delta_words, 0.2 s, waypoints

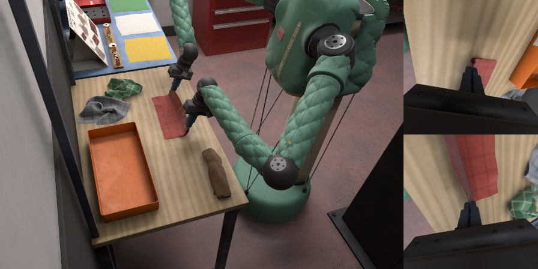R -81 1104 1382, -33 94 -11, -89 -35 -29, 2. L 0 1104 1131, -33 94 -11, -89 -35 -29, 3. Base. Camera 2011, 4 72 70, 100 -5 0

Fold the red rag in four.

R right 12 down 10 away 4 tipnear 1 tipleft 2 close 2 L right 12 down 10 away 4 tipnear 1 tipleft 2 open 3 B500500500
